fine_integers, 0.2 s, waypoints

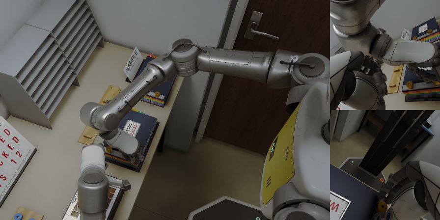R 557 -11 68, 0 0 -100, -100 9 0, 23, tips 15 31 134, 26 70 135, 7 71 136, -11 44 71. L 618 89 161, 13 -23 -96, -49 83 -27, 0, tips 25 -69 94, 24 -58 110, 6 -43 69, -11 -41 63. Base. Camera 346 483 1128, 12 -56 -82, -95 -31 8
55654,-1052,6788,-21193,23138,-32,2328,1532,3093,13421,2620,6997,13494,680,7084,13561,-1064,4372,7131,61797,8930,16066,-7960,29418,-4021,0,2531,-6888,9359,2383,-5787,10973,585,-4323,6911,-1090,-4106,6304,0,0,0

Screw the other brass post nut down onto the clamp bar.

55659,-920,6778,-21200,23160,-64,1415,1632,3590,13421,2520,6598,13494,680,6487,13461,-1063,4371,7105,61812,8974,16055,-8019,29351,-4078,0,2437,-6728,10068,2301,-5013,7539,594,-4301,7026,-1088,-4108,6295,59,37,0
